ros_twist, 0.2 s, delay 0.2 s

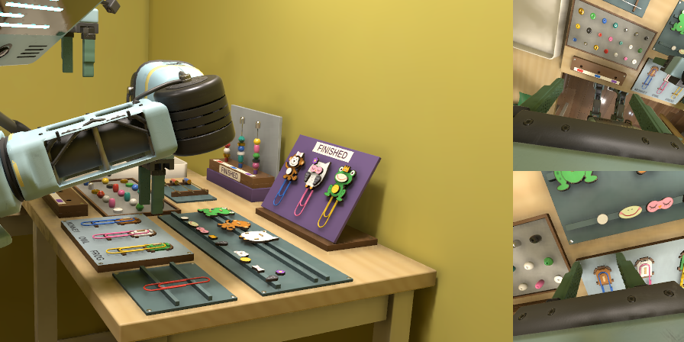R 480 -47 34, 0 0 -100, -10 -99 0, 57. L 425 193 264, 0 0 -100, 0 -100 0, 110. Base. Camera -38 -1115 346, 57 80 -20, 82 -57 5

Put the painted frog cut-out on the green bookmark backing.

right_twist: {linear: {x: 0.205, y: -0.017, z: -0.002}, angular: {x: 0.00, y: 0.00, z: 0.00}}
right_gripper: {position: 0.057}
left_twist: {linear: {x: 0.000, y: 0.000, z: 0.000}, angular: {x: 0.00, y: 0.00, z: 0.00}}
left_gripper: {position: 0.110}
cmd_vel: {linear: {x: 0.000, y: 0.000}, angular: {z: 0.00}}
